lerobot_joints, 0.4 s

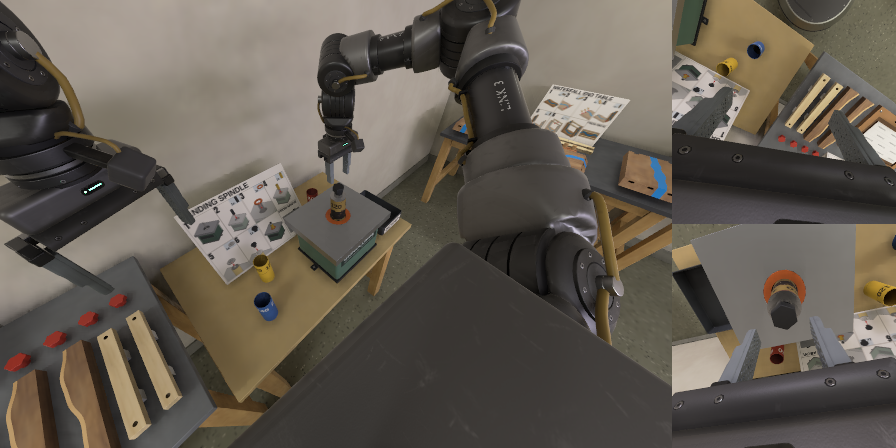R joints 124 44 -134 95 -70 22 129, 534 -415 378, 0 -1 -100, -11 99 -1, 57. L joints 151 2 -122 110 -40 48 -132, 404 29 543, 0 0 -100, -42 91 0, 110. Torso joints 811. Base. Camera 110 -51 784, 51 -42 -75, -64 -77 0
{"right_j1.pos": 124.5, "right_j2.pos": 43.9, "right_j3.pos": -133.8, "right_j4.pos": 95.1, "right_j5.pos": -70.0, "right_j6.pos": 22.2, "right_j7.pos": 129.4, "right_grip.pos": 52, "left_j1.pos": 151.2, "left_j2.pos": 2.0, "left_j3.pos": -121.8, "left_j4.pos": 110.3, "left_j5.pos": -39.7, "left_j6.pos": 48.1, "left_j7.pos": -132.2, "left_grip.pos": 100, "t1.pos": 810.9, "forward.pos": 0.0, "left.pos": 0.0, "turn_left.pos": 0.0}

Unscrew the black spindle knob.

{"right_j1.pos": 116.4, "right_j2.pos": 46.0, "right_j3.pos": -130.2, "right_j4.pos": 94.9, "right_j5.pos": -68.1, "right_j6.pos": 16.2, "right_j7.pos": 129.4, "right_grip.pos": 41, "left_j1.pos": 151.2, "left_j2.pos": 2.0, "left_j3.pos": -121.8, "left_j4.pos": 110.2, "left_j5.pos": -39.7, "left_j6.pos": 48.1, "left_j7.pos": -132.2, "left_grip.pos": 100, "t1.pos": 810.7, "forward.pos": -0.1, "left.pos": 0.0, "turn_left.pos": 0.0}
